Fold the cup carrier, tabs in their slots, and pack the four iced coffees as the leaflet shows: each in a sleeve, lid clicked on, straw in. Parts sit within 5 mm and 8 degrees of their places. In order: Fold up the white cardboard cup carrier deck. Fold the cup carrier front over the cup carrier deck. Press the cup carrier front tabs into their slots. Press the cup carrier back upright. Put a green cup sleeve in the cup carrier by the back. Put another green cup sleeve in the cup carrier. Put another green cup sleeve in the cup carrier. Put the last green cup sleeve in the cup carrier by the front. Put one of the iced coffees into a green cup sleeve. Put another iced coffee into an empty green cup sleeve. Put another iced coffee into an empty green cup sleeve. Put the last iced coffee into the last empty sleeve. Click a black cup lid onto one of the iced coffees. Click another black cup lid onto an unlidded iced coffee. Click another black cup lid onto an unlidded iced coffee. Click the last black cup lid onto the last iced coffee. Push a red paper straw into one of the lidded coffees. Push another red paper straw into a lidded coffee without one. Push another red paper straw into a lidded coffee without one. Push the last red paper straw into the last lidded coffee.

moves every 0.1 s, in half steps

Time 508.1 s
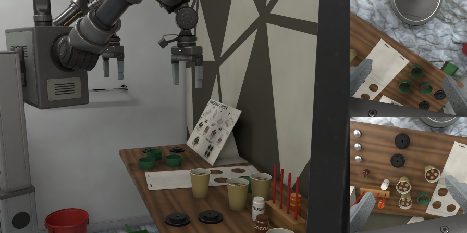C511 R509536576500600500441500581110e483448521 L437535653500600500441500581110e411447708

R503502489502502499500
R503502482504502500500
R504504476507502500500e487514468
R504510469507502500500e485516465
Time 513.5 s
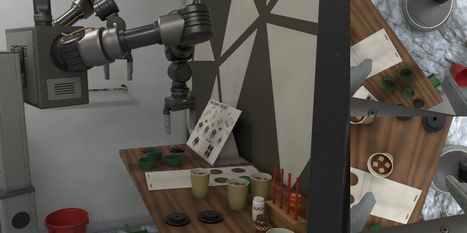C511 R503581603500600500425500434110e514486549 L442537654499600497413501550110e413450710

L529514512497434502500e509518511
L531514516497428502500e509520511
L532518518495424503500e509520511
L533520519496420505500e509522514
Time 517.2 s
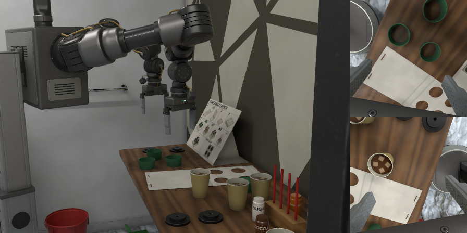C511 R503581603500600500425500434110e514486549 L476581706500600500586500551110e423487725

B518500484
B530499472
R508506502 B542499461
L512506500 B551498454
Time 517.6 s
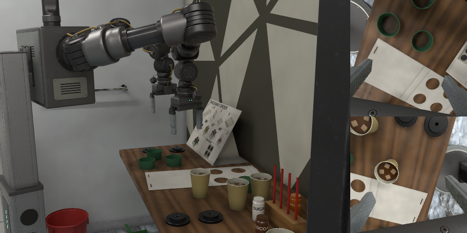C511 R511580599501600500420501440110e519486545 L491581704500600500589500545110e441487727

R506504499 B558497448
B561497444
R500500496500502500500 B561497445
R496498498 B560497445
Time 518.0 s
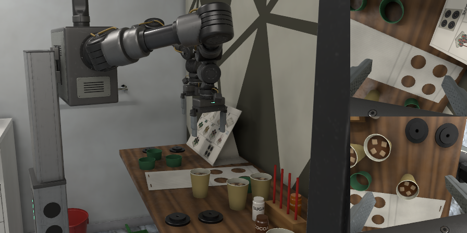C511 R531581590500600500411500454110e528486535 L528581696500600500595500530110e481487728

B555497450
B548498458
B538499467
B525499478
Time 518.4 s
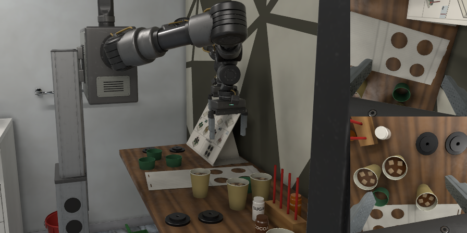C511 R545581580500600500406500466110e535486526 L557582686499600500599501517110e513487723

R492494503 L489494502 B513499488
R490494504
hold
R497498502500498500500
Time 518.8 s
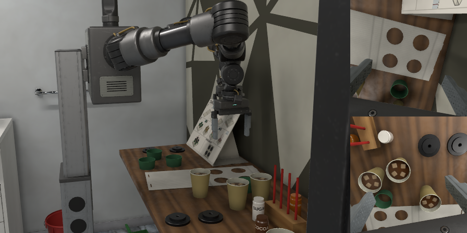C511 R547581579500600500405500468110e536486525 L560581684500600500599500515110e518487722

hold
hold
L503502501
R497498499
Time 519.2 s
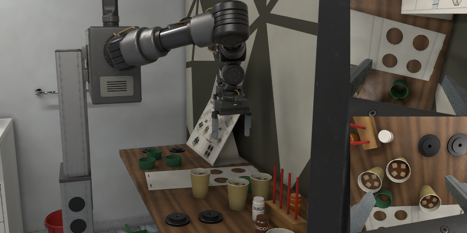C511 R547581579500600500405500468110e536486525 L560582684500600500599500515110e518487722

L497498502
hold
hold
L500530500500500500465 B500500500
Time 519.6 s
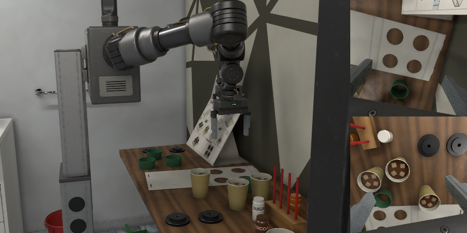C511 R546580579500600500405500468110e536486525 L559581684500600500599500515110e518487722

L500560500
L496592500
L498608501500502500500
L498620501
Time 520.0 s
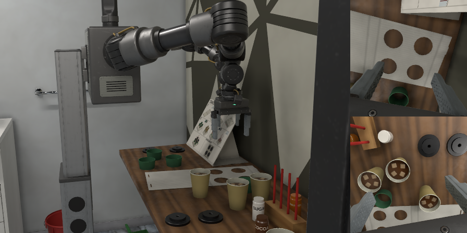C511 R546580579500600500405500468110e536486525 L559598684499600500599501515075e520499721

L498620501e508582479
L499618498
L500612500501502497500
L498596501
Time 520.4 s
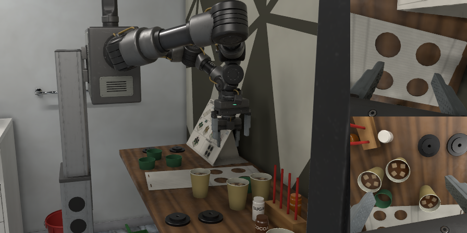C511 R546580579500600500405500468110e536486525 L559622684499600500599501514075e521516716

L498572501
L500540500
hold
hold
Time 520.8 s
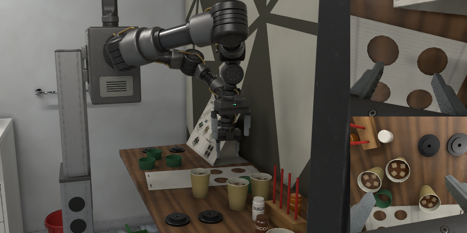C511 R546580579500600500405500468110e536486525 L559632684500600500599500513075e520524714

hold
hold
L501526502
L499552503e490552485
L496566500
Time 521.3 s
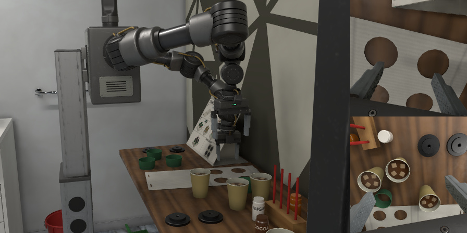C511 R546580579500600500405500468110e536486525 L559636685500600500599500513075e519528712

L498560501
L498552501e486552481
L498542501500500500500
L497530499
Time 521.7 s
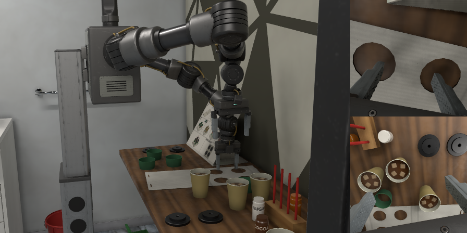C511 R546581579500600500405500468110e536486525 L559647685500600500599500513075e516539708

L500520500
L500510500
L500504500
L500504500500500500460
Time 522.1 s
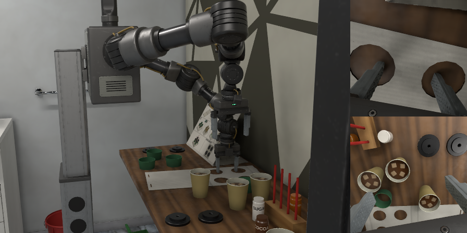C511 R546580579500600500405500468110e536486525 L559649685500600500599500513075e516541707

L500504500500500500460
L500504500500500500460
L500504500500500500469
hold
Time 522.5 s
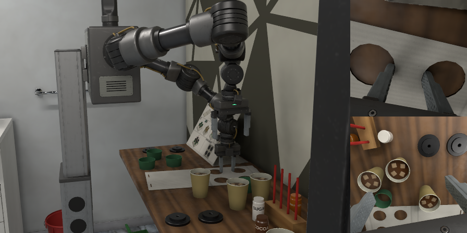C511 R546580579500600500405500468110e536486525 L559649685500600500599500513044e516541706

hold
hold
hold
R506500510506504506460 L500498500501500497500
R511500521515510512460 L500490500500500496500
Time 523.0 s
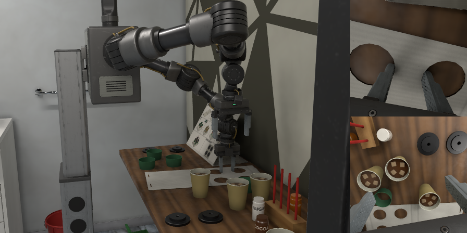C511 R546580579499600501405499468110e536486524 L559649685500600500599500513044e516541707

R517500532521514518460 L501482502500500493500
R519500538524516520500 L501474502501500490500
R521498541527518523500 L498468501501500487500
R522496543527518523500 L496462498501500487500
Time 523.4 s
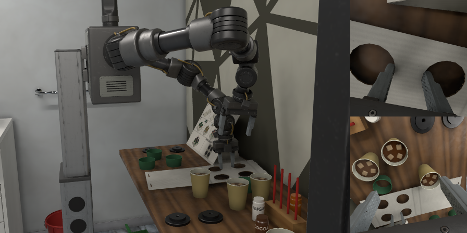C511 R551580588484597520403488480087e535490522 L559644685508600501599492513044e517536714

R522498543527518523460 L496458500500500486500
R522498543528520522464 L496456500502500485500
R522496543528520522500 L494456499502500485500
R524496542528518522500 L493456497502500485500
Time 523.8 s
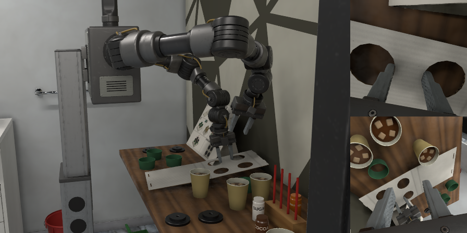C511 R556580596473587541404475489044e536496522 L558635685519598503597481513044e517530722

R524496542527518523500 L492456498501500483500
R524496542527518523500 L493456500501500483500
R524494542527520523500 L491456501502500485500e501468521
R524494542528520522500 L490458499502500485500e503466512
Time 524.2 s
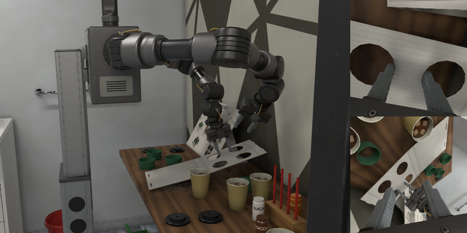C511 R561579605466573560408461495044e537503523 L556626685530595504594470513044e517524728

R526494541528520522500 L487458499504500483500e501472513
R527494540528518522500 L486458497504500483500e500478512
R527492540527518523500 L486458497502500485500e501476509
R526492541527520523500 L486460500502500485500
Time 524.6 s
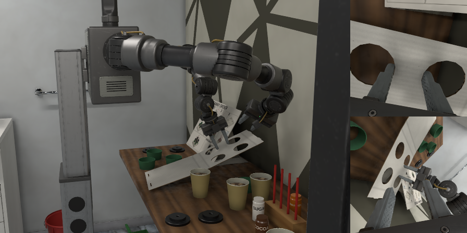C511 R566577613464554576415447498044e538512525 L553617684541591505590459513044e517519730

R526494541527520523500 L484460501501500483500
R527494540528520522500 L483460499503500482500
R526492538528518522500 L483460496504500483500
R528492537528520525500 L483462496504502483500
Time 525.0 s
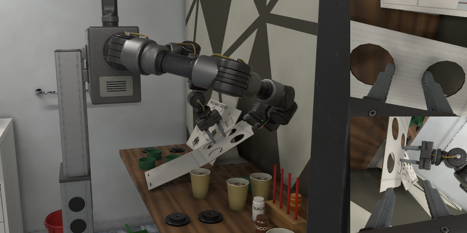C511 R572576621468533589425434497044e538524527 L550609684551586507585449512044e517514731

R525492532528520525500 L485466498502500485500
R520494528527520523500 L485470498500500486500
R515496524525518522500 L485474498501500487500
R512498523523516518500 L487478499503500489500
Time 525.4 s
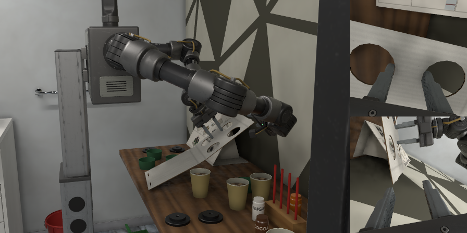C511 R576575626476511597436423493044e535537528 L547603683559581507580441511044e518512728

R513508539516510511500 L492484498502500492500
R513520558508506505500 L494488499501500494500
R508530566
R498532558 L499498503
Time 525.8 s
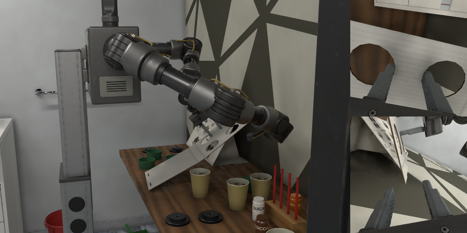C511 R578579637480505598438422491044e535545536 L546601683561579508578439511044e519510725

R495520534
hold
hold
L499500498
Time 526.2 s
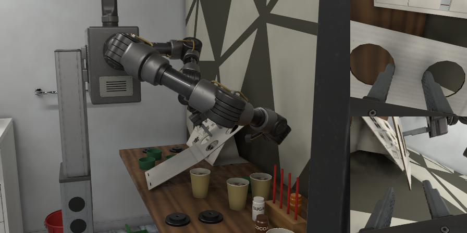C511 R577581640480505598438422492044e536547539 L546601683561579508578439510044e519510725

hold
hold
R499500503
L498500501
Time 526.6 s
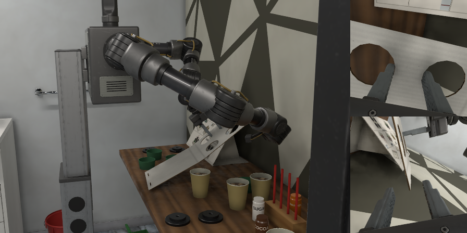C511 R577581640480506598438422492044e536547539 L546601683561579508578439511044e519510725

hold
hold
hold
R497500521499500503500
R491502541499500503480e506504520
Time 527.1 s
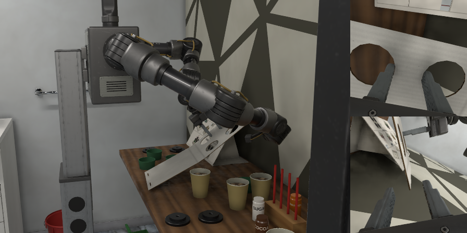C511 R577581641480506598439421492044e536548540 L545601683561579508578439511044e519510725

R486502556e508508528
R487502558e507510531
R489502554e506512532
R492502543e504508526
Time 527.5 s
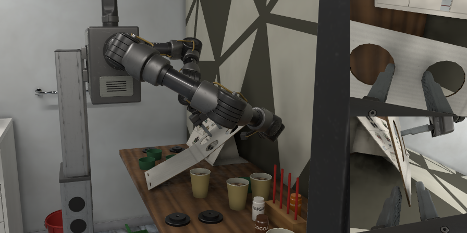C511 R575581652480505598439421492024e537550546 L545601683561579508578439511044e519510725

R494502525e502504515 L500500500
hold
hold
R499500498500500500476
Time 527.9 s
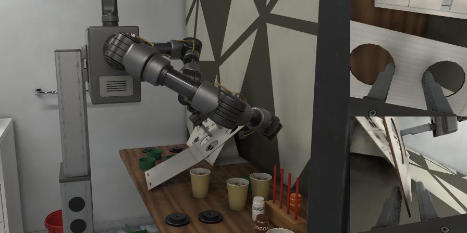C511 R574582655480505598439421492024e538550548 L545601683561579508578439511044e519510725

R500500500
hold
hold
hold
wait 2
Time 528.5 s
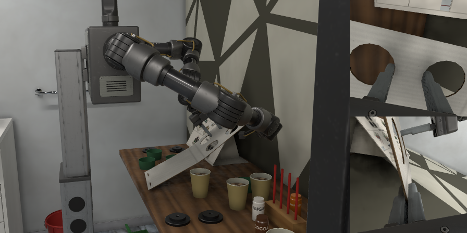C511 R574582655480506598439421492002e538550548 L545601683561579508578439511044e519510725

hold
hold
hold
R499500498
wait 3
L501500502499500498515
L501500502499500498512
hold
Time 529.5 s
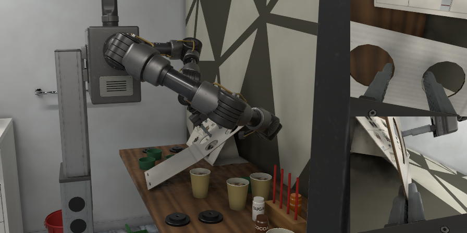C511 R574582655480505598439421492002e538550548 L546601683561579508578438511057e519510726

hold
R500498500500500500500 L489492497e503488486
L471476495498500504500e506454472
R502502499501500497500 L444466490494500509500e506436472
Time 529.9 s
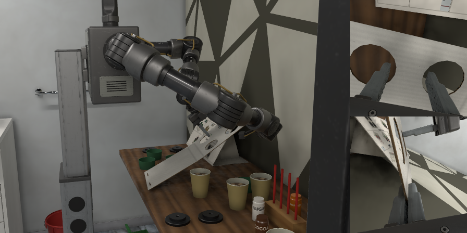C511 R574582655480505598440421492002e538550548 L543600683561579507578439511056e520507723

R502510499503500489500e499500506 L420464486489502516500e502430477
R503520501503500482500e502508503 L412476487486502518460e498442489
R507530503503500475500 L422496492486502518500e496474505
R513526501504500469500 L434518497487502517500e494512528
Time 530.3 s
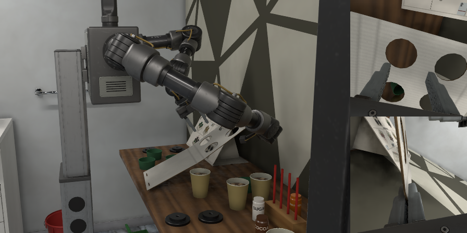C511 R575585655480506598431428490002e538551549 L527595681552586499585449515055e520496721

R511532503505500466500 L431544499485504521500e492546555
R511534503505500466500 L422560500483504522500e485578573
R511532503505500466500 L413566500482504523500e473594588
R509534504505500466500 L407572499480504524500e456606599
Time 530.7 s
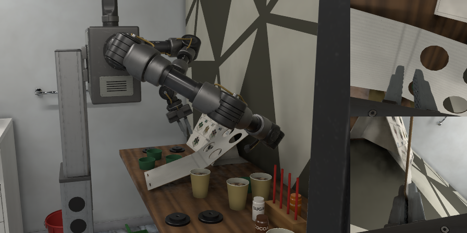C511 R578592655482507598417445488002e539552553 L512605681538592489592464518016e517510733

R508532502505500466500 L406574500480504524500
R510528501504500469500 L406574500480502524500
R506522501502500477500 L407572502480502524500
R503514501502500485500 L406572500480504524500
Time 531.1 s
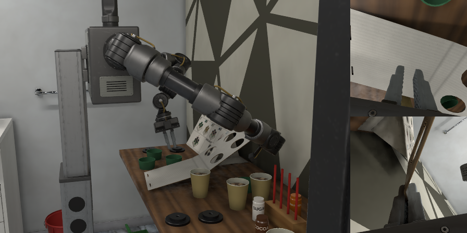C511 R579597656483508598408463487002e538554557 L493620681522594476597483520016e503533754

R502506499 L406572500479504523500
L419562499481504519500
L436548500486502516500e424546541
L460530499490502511500e457522522
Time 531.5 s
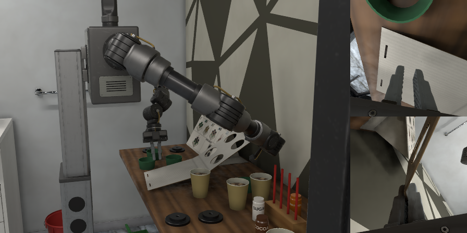C511 R579598656483508598407465487002e538554558 L477633681508593464598499518016e482548767

L481514500
hold
L500500500
hold
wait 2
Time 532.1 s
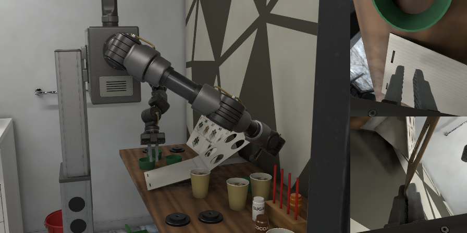C511 R579598656483508598407465487002e538554558 L474635681505592462598502518016e480549768

L501500497
hold
hold
hold
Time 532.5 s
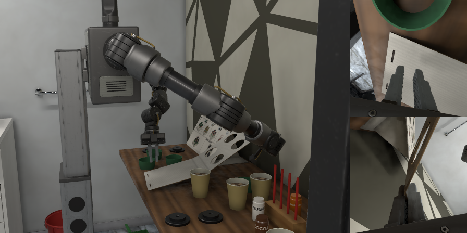C511 R580598656483508598407465487002e538554558 L474635680505592462598502518016e480550768

L496516498
L495532496
L493536497
R498498501501500497500 L497530499500498500500
